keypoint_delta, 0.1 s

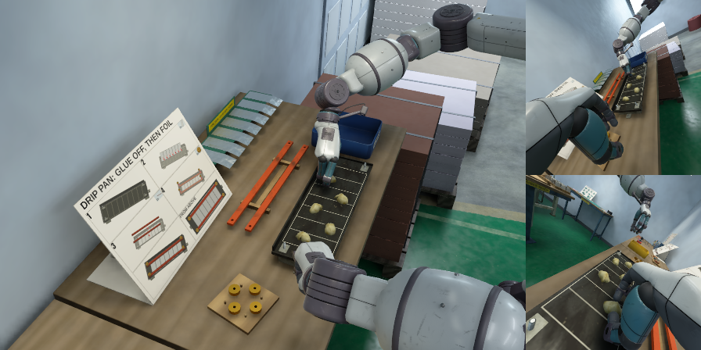R 182 926 1096, -3 99 -14, -24 -14 -96, 13, tips 24 34 134, 26 79 136, 9 56 78. L 96 798 610, -3 99 17, 19 17 -97, 34, tips 21 -31 153, 30 -85 155, 6 -85 154. Base. Camera 962, 0 64 77, 100 0 0

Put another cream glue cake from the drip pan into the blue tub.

R500493500497498488503502512t501504498i502491495m500500500 L500500500500501495499500504t500500500i500500500m500500500 B500500500
